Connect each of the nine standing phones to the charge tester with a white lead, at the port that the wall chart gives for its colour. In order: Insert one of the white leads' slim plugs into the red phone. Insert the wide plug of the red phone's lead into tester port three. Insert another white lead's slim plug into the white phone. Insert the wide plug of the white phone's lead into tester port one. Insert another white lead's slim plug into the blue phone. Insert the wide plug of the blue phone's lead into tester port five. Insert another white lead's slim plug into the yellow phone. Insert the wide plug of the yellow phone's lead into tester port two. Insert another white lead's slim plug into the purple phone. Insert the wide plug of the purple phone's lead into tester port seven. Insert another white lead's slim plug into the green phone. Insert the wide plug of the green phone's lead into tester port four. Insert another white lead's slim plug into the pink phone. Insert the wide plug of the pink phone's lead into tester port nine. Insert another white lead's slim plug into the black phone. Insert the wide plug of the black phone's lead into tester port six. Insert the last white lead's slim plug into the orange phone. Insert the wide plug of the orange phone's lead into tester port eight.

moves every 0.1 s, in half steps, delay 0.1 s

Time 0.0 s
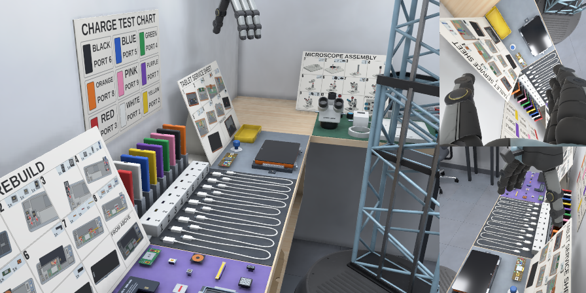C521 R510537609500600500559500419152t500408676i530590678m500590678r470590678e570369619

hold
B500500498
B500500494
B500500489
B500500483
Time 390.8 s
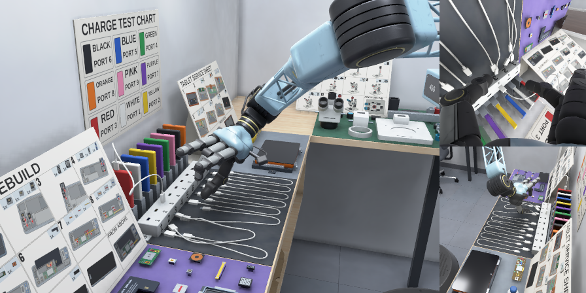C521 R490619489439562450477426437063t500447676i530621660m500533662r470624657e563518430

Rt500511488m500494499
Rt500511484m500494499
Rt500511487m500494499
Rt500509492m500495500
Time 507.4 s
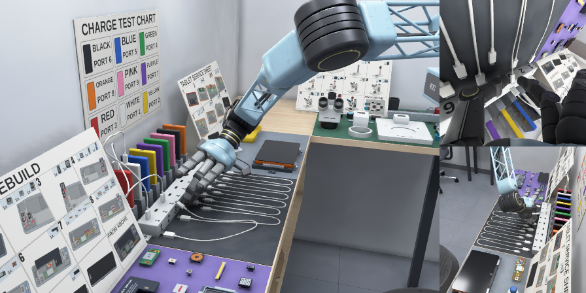C521 R482633498446563444501434425016t500480676i530623658m500519678r470622659e552523449

hold
R500500500
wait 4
R497506495504506507500e505508481
R495512491507510512500
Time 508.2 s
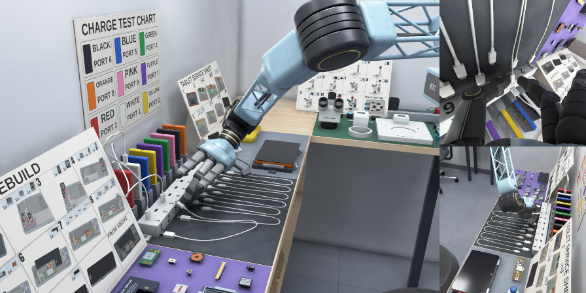C521 R481633498445563445501434425012t500483676i530623658m500519678r470622659e552523449

R492514486
R489512488502502503500
R489512492
R493508492
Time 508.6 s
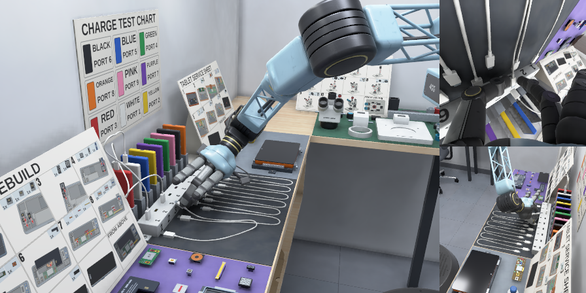C521 R480636496440562449501437423012t500483676i530623658m500519678r470622659e554525445

R495504496
R496504498
hold
R499500498
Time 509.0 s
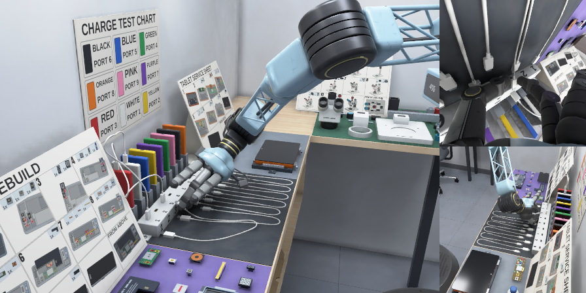C521 R479637495440562449501437423012t500483676i530623658m500519679r470622659e554525445

hold
hold
hold
Rt500503500m500495499r500503498
Rt500504500m500494499
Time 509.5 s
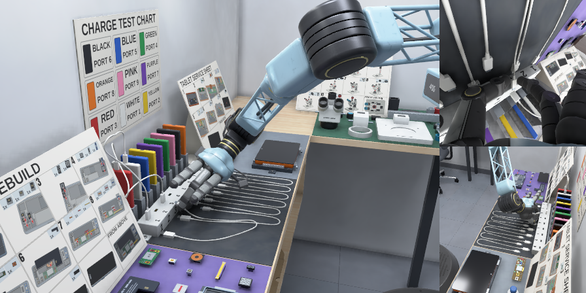C521 R478637495440562449501437423012t500483676i530623658m500519679r470622659e554525445

Rt500502500m500498499
Rt500508496i500499500m500486494r500498501
Rt500517492i500496503m500473487r500493506
Rt500523487i500493506m500463479r500492506
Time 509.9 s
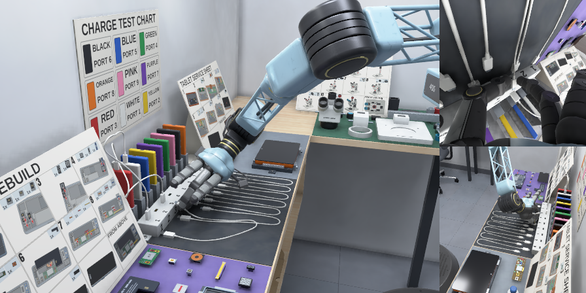C521 R478637495440562449501437423009t500485676i530623659m500517678r470624658e554525445

Rt500521489i500493505m500468482r500492506
Ri500494504m500467482r500492506
Rt500518491i500495504r500492505
Ri500492505m500466481r500492505
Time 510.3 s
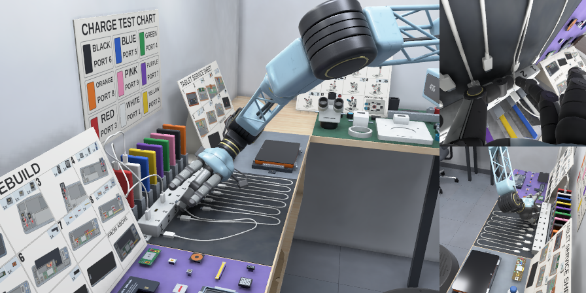C521 R478637495440562449501437423000t500490673i530612667m500514676r470614665e554525445

Ri500492505r500492505
Ri500495503r500492505
Ri500496502r500492504
Ri500496502r500491504
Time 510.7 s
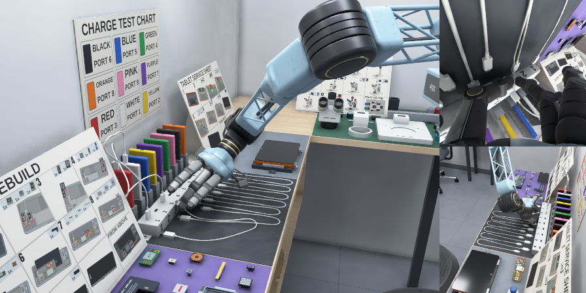C521 R478637495440562449501437423000t500491673i530604672m500514676r470605671e554525445

R500496500r500492504
R503490501t500517492i500496502
R504482500
R508474498
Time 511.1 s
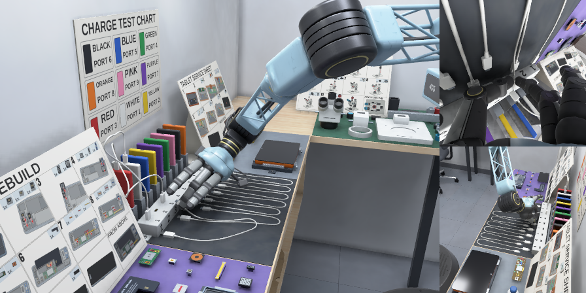C521 R479636495440562449501437423000t500490673i530601674m500513676r470595676e554524444

R511466496t500518491i500497501e508480486
R516460496
R513464495
Ri500498501
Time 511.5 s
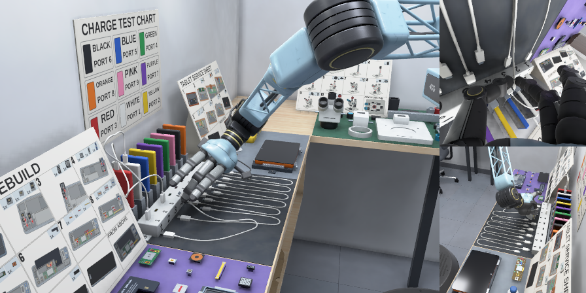C521 R481629494440562449501437423000t500490673i530597676m500513676r470594676e556520442

hold
hold
hold
hold
R506478499489506485500
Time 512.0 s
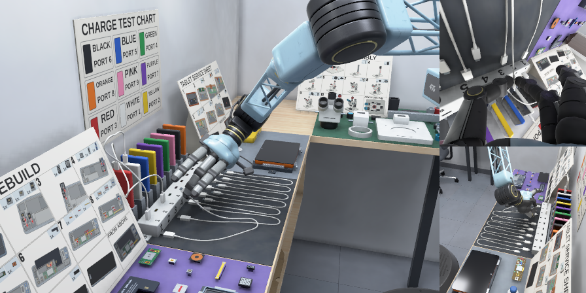C521 R482627494440562449501437423000t500490673i530595676m500513676r470594676e556518441

R510458497481512470500
R508448498476518465500e499432519
R505452497477522467500e503438514
R502456496476526470500e504440516
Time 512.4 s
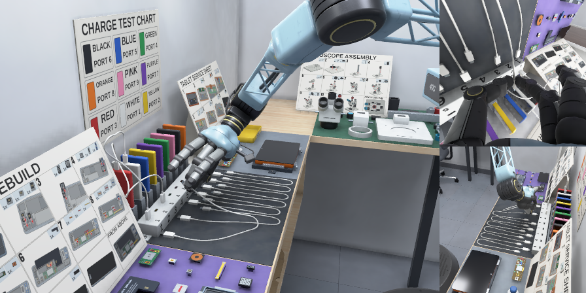C521 R483620494446565446484429431000t500490673i530595677m500513676r470594676e556508444

R501458497477528472500
R499462498476528474500
R496466498476530477500
R496470500475532480500
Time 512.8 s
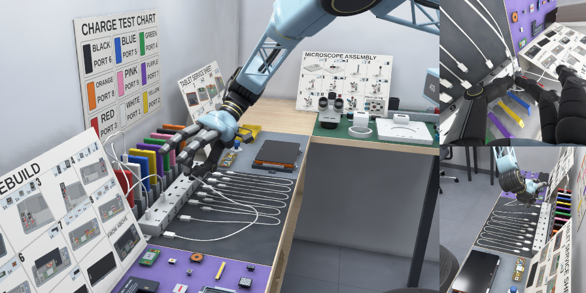C521 R484612493449566445456425451000t500490673i530595677m500513676r470594676e557495447

R493470499474532483500e506458515
R495472498475534484500e508462514
R493474499473534485500e508462514
R493476499473534488500
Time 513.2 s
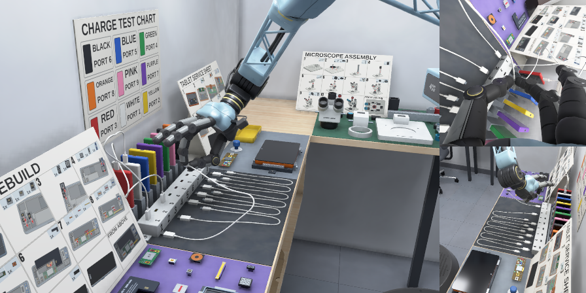C521 R482605492444563446437426479000t500490673i530595677m500513676r470594676e558486451

R491480500474534490500
R491482500474534491500
R490482499473536492500
R490484499472536495500e507474512
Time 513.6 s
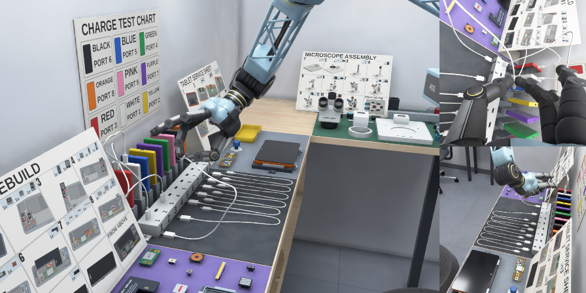C521 R480601493436557449429430511000t500490673i530595677m500513676r470594676e560478455

R491484500471536498500e506478510
R491486500471534498500e506480510
R490488499472534500500
R490488499471534502500
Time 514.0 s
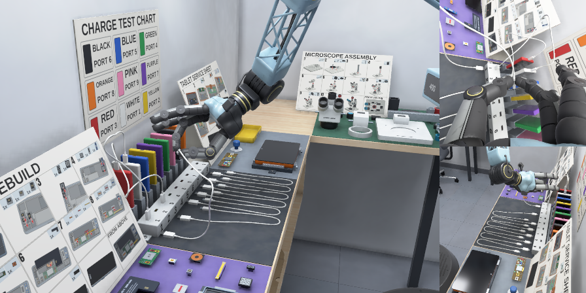C521 R478597493425549456434439544000t500490673i530595677m500513676r470594676e561473458

R490490499471536502500
R489492501471536505500
R488492500472534507500e501498497
R488494500473534509500
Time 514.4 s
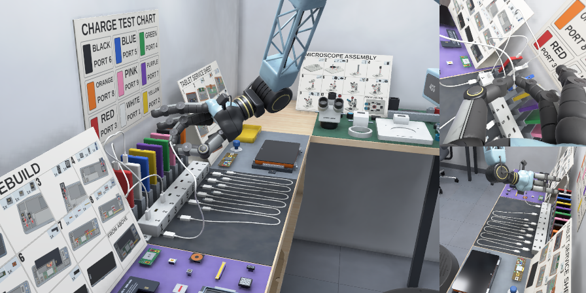C521 R475595493414539468451451572000t500490673i530595677m500513676r470594676e562469461

R487496498472534511500
R488496500473536513500
R488498500473536513500e499512489
R489498497474534515500e497518486
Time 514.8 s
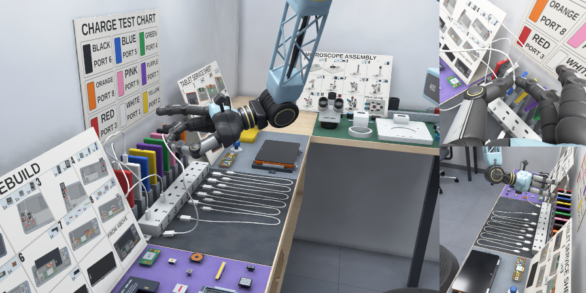C521 R472593493405528484475465590000t500490673i530595677m500513676r470594676e562470460

R486498496474534519500e494522485
R485498497475534521500t500517492m500465480e492526486
R486500499478534522500e491530484
R486502499479534523500e490534483
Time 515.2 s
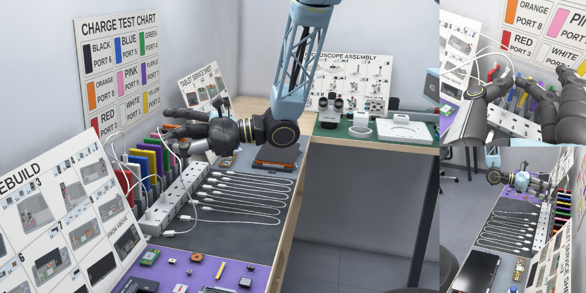C521 R469593493401515505502483599000t500490673i530595677m500513676r470594676e561474458

R486504499480534525500
R486504496481532527500
R481502499485530527500
R453504510491520517500
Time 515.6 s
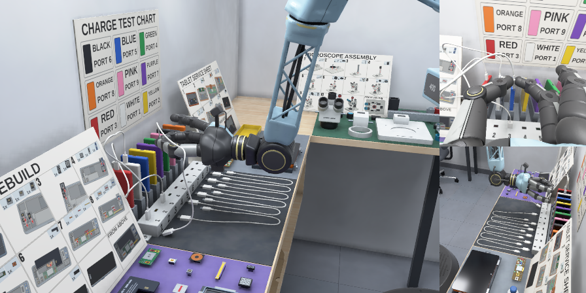C521 R467593494404500528528501596000t500490673i530595677m500513677r470594676e558482455

R426502519497508506500
R428498522
R448498518e491514512
R466500510
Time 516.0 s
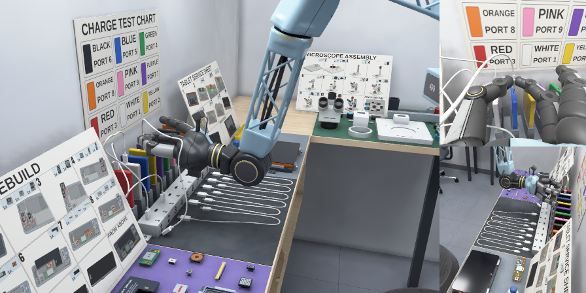C521 R454593497407493537536508593000t500490673i530595677m500513677r470594676e554489458

R478500506
R489498504
hold
hold
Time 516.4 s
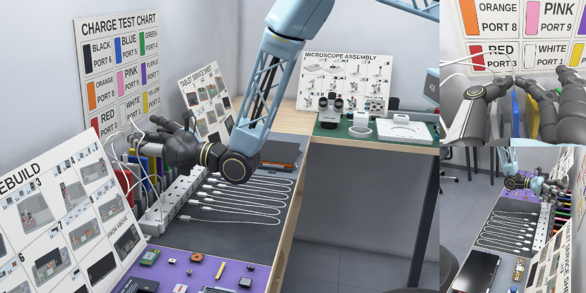C521 R449593499407494536536507593000t500490673i530595677m500513677r470594676e553490459

Rr500499501
Ri500500499r500498500
hold
Ri500499499
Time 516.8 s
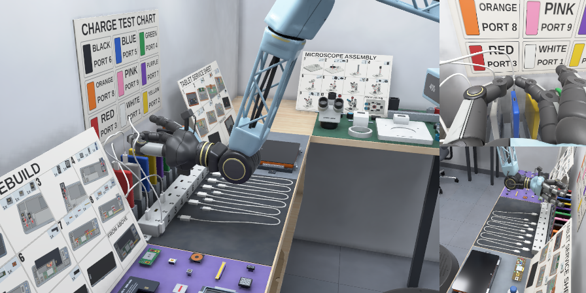C521 R449593499407494536536507593000t500490673i530594677m500513677r470593677e553490459

Ri500497501r500497500
Ri500495501r500496501
Ri500495501r500495501
Ri500495501r500495501
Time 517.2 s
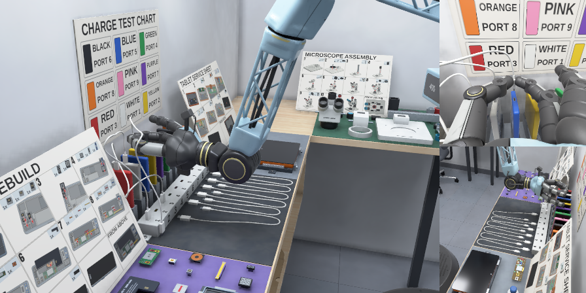C521 R449593499407494536536507593000t500490673i530592677m500513677r470589677e553490460

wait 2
Ri500495501r500495500
hold
Ri500495501r500495500
Ri500495500r500495500
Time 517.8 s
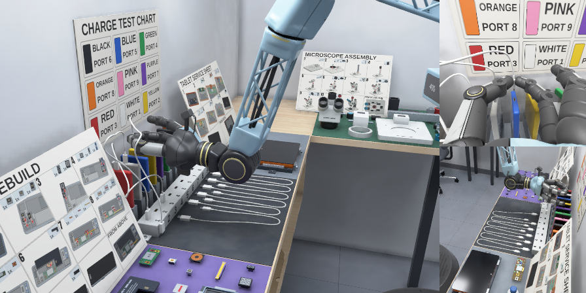C521 R449593499407494536536507593000t500490673i530584678m500513677r470581678e553490460

Rr500494500
Ri500496500r500494500
hold
hold
hold
